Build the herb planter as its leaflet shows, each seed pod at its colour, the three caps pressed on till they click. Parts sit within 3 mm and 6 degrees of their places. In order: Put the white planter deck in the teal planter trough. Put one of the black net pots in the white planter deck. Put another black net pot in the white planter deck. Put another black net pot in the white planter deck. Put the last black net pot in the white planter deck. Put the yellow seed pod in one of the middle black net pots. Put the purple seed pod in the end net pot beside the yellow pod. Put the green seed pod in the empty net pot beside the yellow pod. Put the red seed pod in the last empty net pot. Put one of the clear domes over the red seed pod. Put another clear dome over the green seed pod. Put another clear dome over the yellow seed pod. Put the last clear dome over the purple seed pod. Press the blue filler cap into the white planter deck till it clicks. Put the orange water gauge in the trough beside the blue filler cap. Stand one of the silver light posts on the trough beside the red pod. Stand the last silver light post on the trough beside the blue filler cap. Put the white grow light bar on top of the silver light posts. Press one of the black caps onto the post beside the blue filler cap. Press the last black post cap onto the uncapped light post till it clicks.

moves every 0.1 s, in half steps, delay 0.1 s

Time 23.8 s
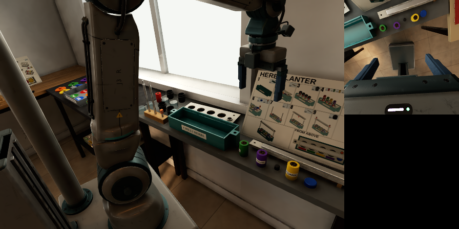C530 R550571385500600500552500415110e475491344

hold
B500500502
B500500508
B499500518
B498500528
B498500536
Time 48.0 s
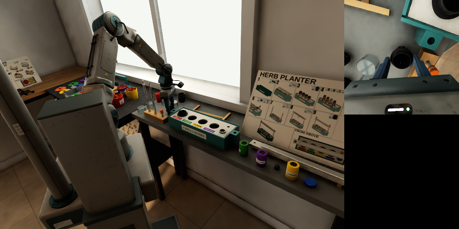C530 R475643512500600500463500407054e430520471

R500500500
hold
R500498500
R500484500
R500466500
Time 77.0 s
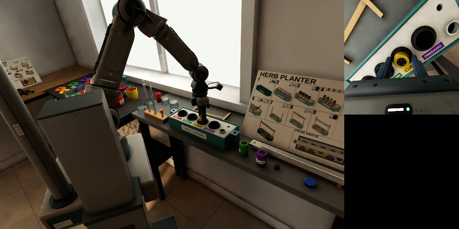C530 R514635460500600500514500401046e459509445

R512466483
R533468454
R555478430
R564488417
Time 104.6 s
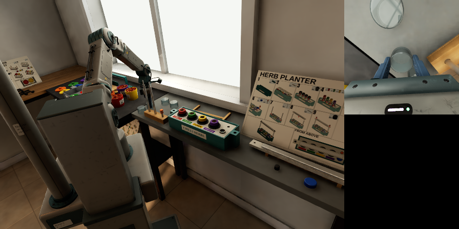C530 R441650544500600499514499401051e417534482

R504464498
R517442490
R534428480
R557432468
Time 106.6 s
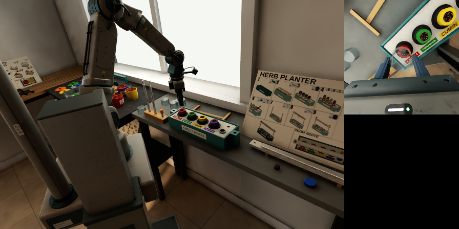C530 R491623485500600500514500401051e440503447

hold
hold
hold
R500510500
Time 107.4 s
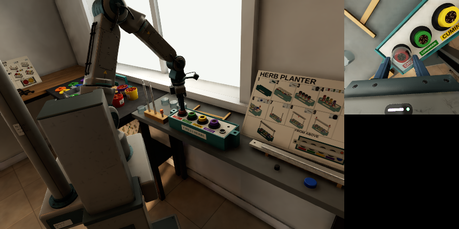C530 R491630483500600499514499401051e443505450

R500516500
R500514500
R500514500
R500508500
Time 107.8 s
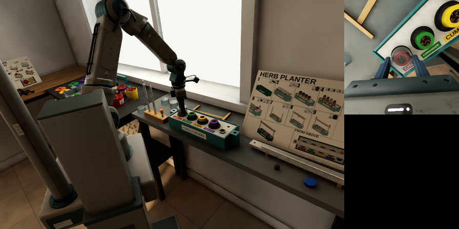C530 R491632483500600499514499401051e444506451

hold
hold
R500502500500500500511
hold
hold
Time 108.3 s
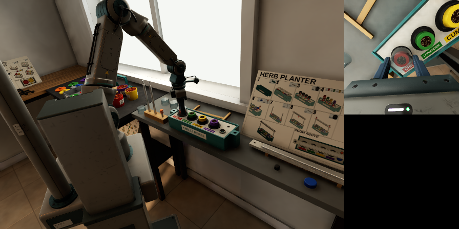C530 R491633483500600499514499401062e444507452

hold
R500488500
R500472500
R487460513500492498500
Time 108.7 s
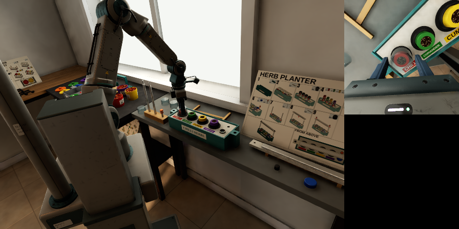C530 R491633483500600499514499401062e444507451

R467460534500480500500
R450472556500470500500
R439488569500464500500
R434498575500462500503
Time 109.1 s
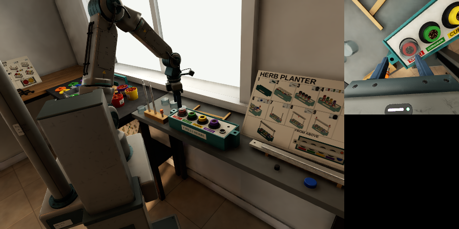C530 R484625492500600500530500405062e437504450

R432504578500460500500
R432506578500460500500
R430508576500460500500
R431510574500462500500
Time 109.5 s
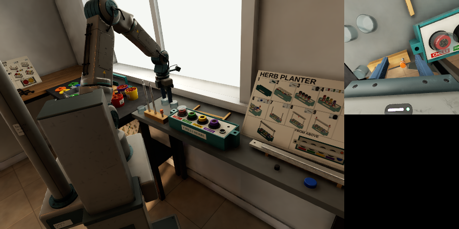C530 R471625506501600500553499415062e434506454

R437510569500462500500
R438510565500460502503
R438512563500460502500
R436514561502460500500
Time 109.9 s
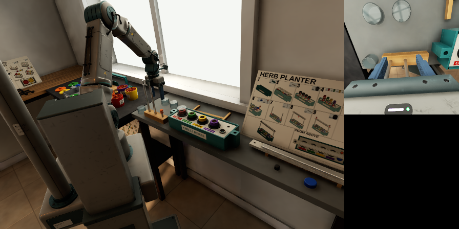C530 R456628523500600499578499437066e429512462

R431518555502460500500
R429524548502460500500
R430530540500462500500
R432538521500462500500
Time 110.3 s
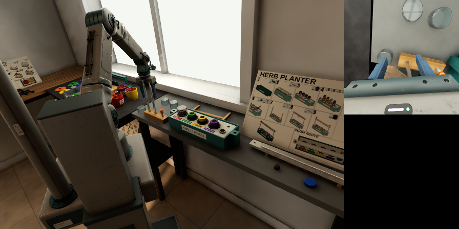C530 R441632534500600500593500462066e424518469

R438544499500464500500
R454540483502470500500
R472532481500480502500
R489520487500490502500
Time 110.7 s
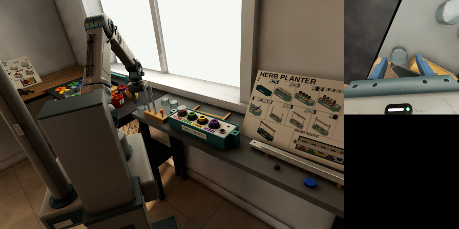C530 R429641533500600500599500485066e422520471

hold
R500502498
hold
hold
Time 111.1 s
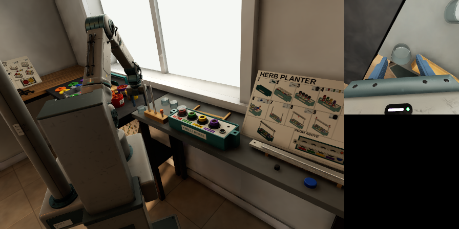C530 R428643532500600500599500488066e422520471

R500510502
R500520502
R500530500
R500530500
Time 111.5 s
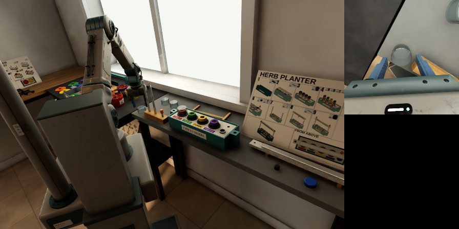C530 R428645532500600500599500488066e422522472

R498526500
R498516500
R500508500
hold
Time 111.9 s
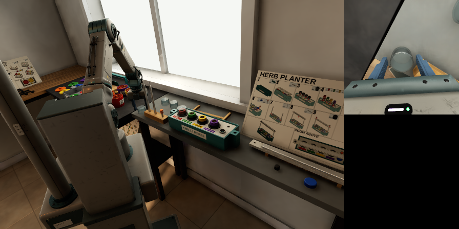C530 R428650532500600500599500488066e422525475

hold
R500500500500500498475
hold
R500500500500500500500
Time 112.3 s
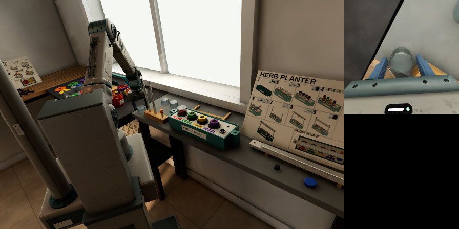C530 R428650532500600500599500488051e422525475

hold
R500496500
R502484504
R507466509
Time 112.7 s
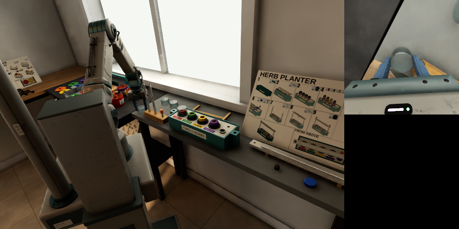C530 R428650532500600500599500488051e422524475

R516442518500498500500
R525420526
R535410524500496500500
R546408519
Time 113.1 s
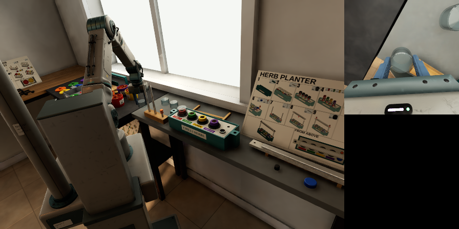C530 R431639536500600500599500489051e423521471

R561416508500496500500
R574426494
R586446477500496500500
R593466464
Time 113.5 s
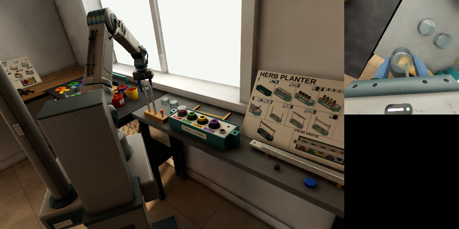C530 R444621538500600500600500492051e429515465

R593484450498498500500
R593494444500498500500
R588500436500496500500
R583500431
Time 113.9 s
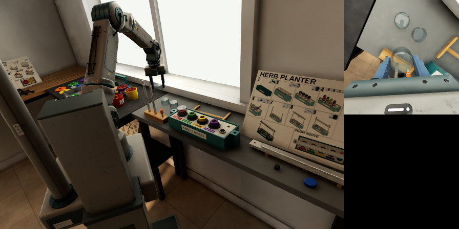C530 R466616527500600500600500494051e439509457

R579500425500498498500
R574500420500498498500
R567500412500496500500
R561500409
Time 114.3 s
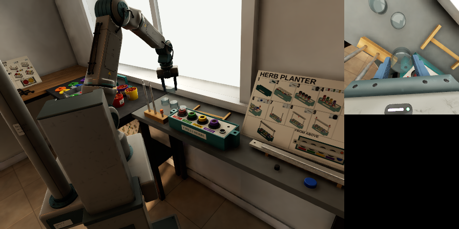C530 R482617511500600500600500496051e445505448

R556500406498498500500
R550500404498498500500
R548504404500496500500
R546510405
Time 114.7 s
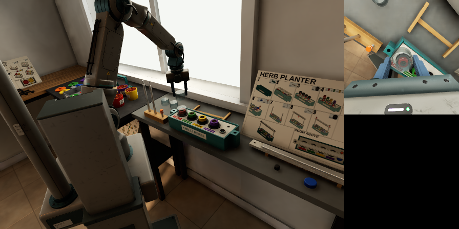C530 R492617493500600500600500498051e448502441

R543520411500498498500
R536530424498498498500
R523534451498498500500
R512532479500498500500
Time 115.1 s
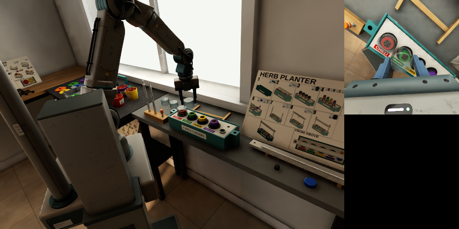C530 R501621475500600500600500500051e452500434

R503520494
hold
hold
hold
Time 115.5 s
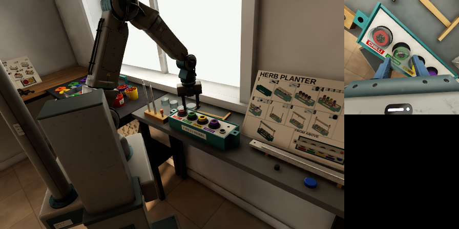C530 R503625472500600500600500501051e455502435

R500508502
R498518502
R498524502
R498524500
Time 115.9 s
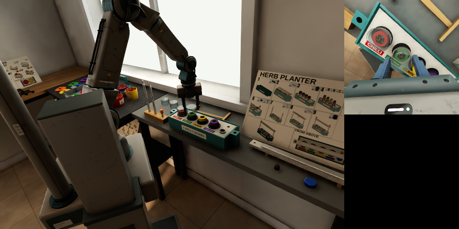C530 R503628472500600500600500501051e456502436

R500520500
R500516500
R500514500
R498514500
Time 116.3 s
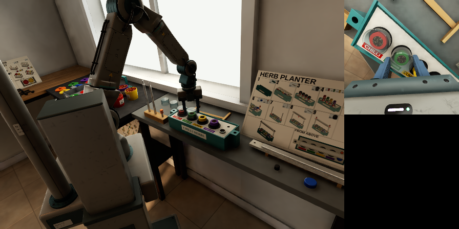C530 R503632472500600500600500501051e458505438

hold
R500502500
R500500500
hold
R500500500498500500511
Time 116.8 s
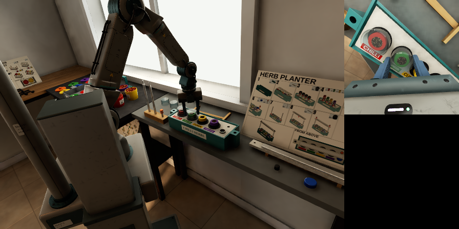C530 R502633472500600500600500501051e459505439

hold
hold
hold
R500496500
R500482500
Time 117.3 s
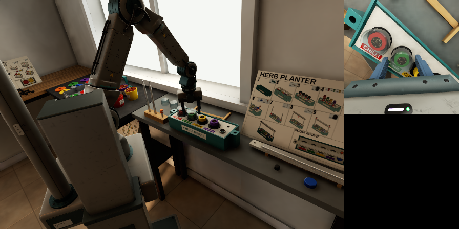C530 R502633472500600499600500501062e459505439

R497466506
R485458530
R472462559
R460476583
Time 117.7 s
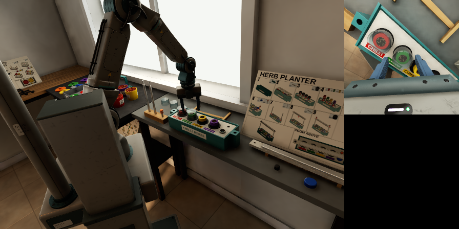C530 R501627474500600500600500501062e455503438

R454490595500500500503
R450500602
R451502604
R450504602
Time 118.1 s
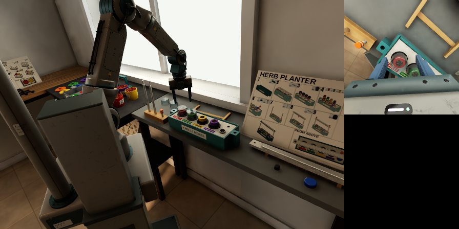C530 R491624496500600499600500501065e449506448

R452506602
R452508602
R450510602
R450512600
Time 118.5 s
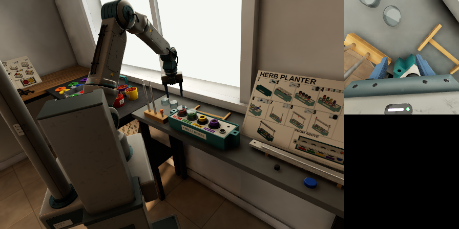C530 R482625515500600499600500501065e446511457

R452516600502500502503
R454524597
R456534595
R460548583
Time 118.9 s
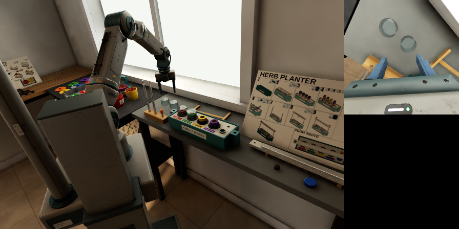C530 R472629536500600499600500501068e443522469

R469558566
R482554538
R494542515
R498522502
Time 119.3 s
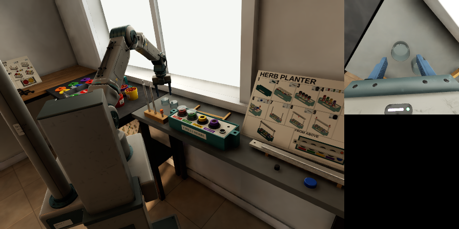C530 R465641551500600499600500501068e441536480

hold
hold
hold
R500510500
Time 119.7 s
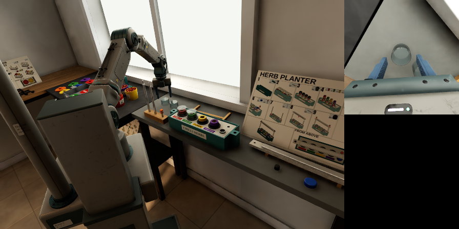C530 R465643551500600500600500501068e441536480

R498522500
R498530500
R498532500
R500524500
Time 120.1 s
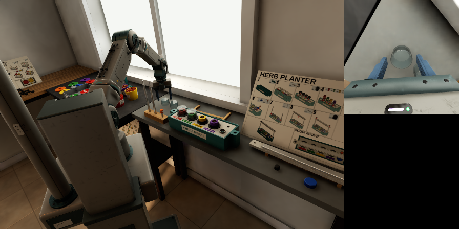C530 R464648551500600500600500501068e441539482

R500516500
hold
R500502500
R500500500500500498473
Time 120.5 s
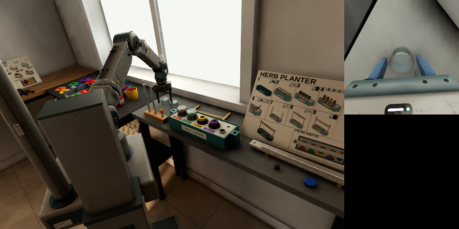C530 R464650551500600500600500501068e442541483

hold
hold
hold
R500496498
R500482498
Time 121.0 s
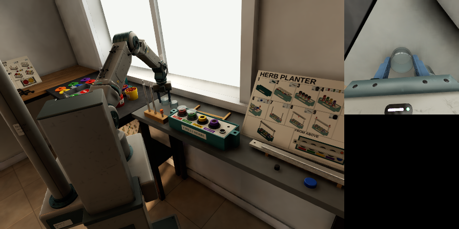C530 R464651551500600500600500501051e441541483

R502464498
R504438496
R507416489
R513402474
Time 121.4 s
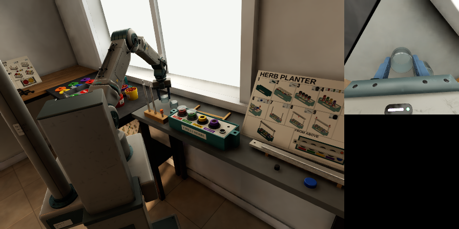C530 R465641550500600500600500501051e440533479

R520402462
R529412447
R535426434
R542440421
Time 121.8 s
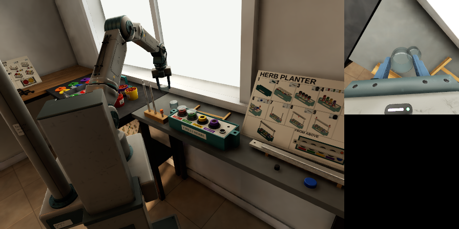C530 R470621541501600500600499501051e441519467

R547454415
R551468410
R552480406
R552490404
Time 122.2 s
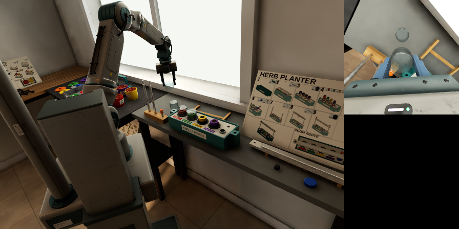C530 R480613523500600500600500501051e444508454

R552496404
R552498406
R552500406
R552500404
